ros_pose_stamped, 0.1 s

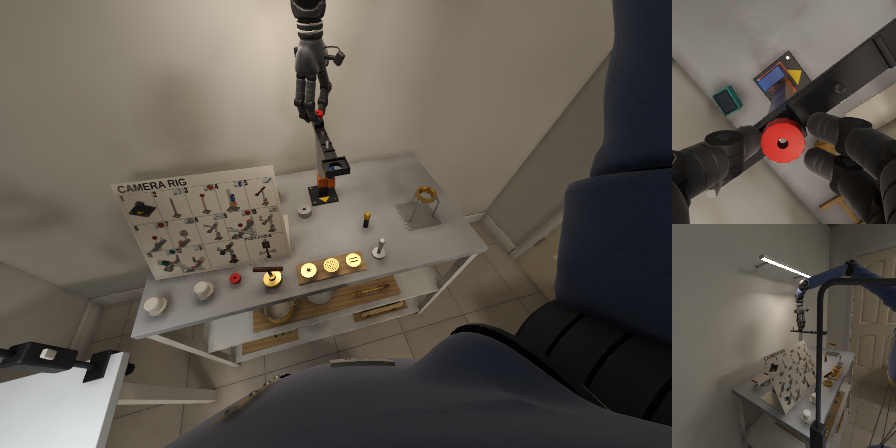R 804 -112 342, 0 -1 -100, -77 63 -1, 34, tips 0 -29 177, 15 27 178, -15 28 179. Base. Camera 131 -21 660, 61 -13 -78, -22 -98 0
pose: {position: {x: 0.8035, y: -0.1122, z: 0.3418}, orientation: {x: 0.428, y: -0.904, z: 0.005, w: 0.003}}
gripper: {position: 0.0338}
thumb: {thumb_x: 0.0000, thumb_y: -0.0288, thumb_z: 0.1767}
index: {index_x: 0.0152, index_y: 0.0272, index_z: 0.1784}
middle: {middle_x: -0.0152, middle_y: 0.0277, middle_z: 0.1787}
base: {forward: 0.0000, left: 0.0000, turn_left: 0.000}

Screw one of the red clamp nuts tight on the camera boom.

pose: {position: {x: 0.8041, y: -0.1118, z: 0.3423}, orientation: {x: 0.615, y: -0.788, z: 0.005, w: 0.001}}
thumb: {thumb_x: 0.0000, thumb_y: -0.0288, thumb_z: 0.1768}
index: {index_x: 0.0152, index_y: 0.0269, index_z: 0.1784}
base: {forward: -0.0001, left: 0.0000, turn_left: 0.000}
